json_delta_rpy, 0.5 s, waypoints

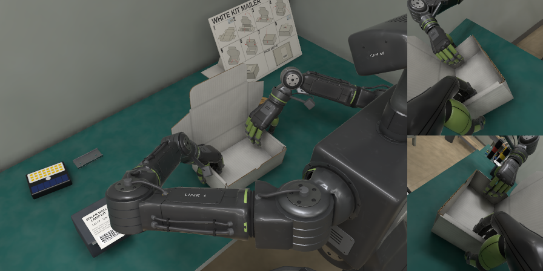R 423 -150 46, -1 0 -100, 8 100 0, 31, tips 15 24 125, 21 70 126, 4 70 125, -13 70 122, -28 73 109. L 423 88 44, -1 -1 -100, 0 100 -1, 31, tips 15 -24 124, 21 -70 125, 4 -70 125, -12 -70 121, -27 -72 109. Base. Camera -130 599 989, 53 -46 -71, -66 -75 0

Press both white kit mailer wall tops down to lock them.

{"right": {"position": {"x": 1.0, "y": -0.3, "z": 27.1}, "rotation": {"roll": 3.2, "pitch": -0.1, "yaw": 0.0}, "grip": 0.38, "thumb": {"thumb_x": 0.0, "thumb_y": -3.0, "thumb_z": 0.0}, "index": {"index_x": 0.0, "index_y": 3.0, "index_z": 0.0}, "middle": {"middle_x": 0.0, "middle_y": 2.0, "middle_z": 0.0}, "ring": {"ring_x": 0.0, "ring_y": 3.0, "ring_z": 0.0}, "little": {"little_x": 0.0, "little_y": 2.0, "little_z": 0.0}}, "left": {"position": {"x": 0.1, "y": 1.0, "z": 28.0}, "rotation": {"roll": -3.5, "pitch": -0.2, "yaw": 0.0}, "grip": 0.38, "thumb": {"thumb_x": 0.0, "thumb_y": 3.0, "thumb_z": 0.0}, "index": {"index_x": 0.0, "index_y": -3.0, "index_z": 0.0}, "middle": {"middle_x": 0.0, "middle_y": -3.0, "middle_z": 0.0}, "ring": {"ring_x": 0.0, "ring_y": -3.0, "ring_z": 0.0}, "little": {"little_x": 0.0, "little_y": -3.0, "little_z": 1.0}}, "base": {"forward": 0.0, "left": -0.1, "turn_left": 0.0}}
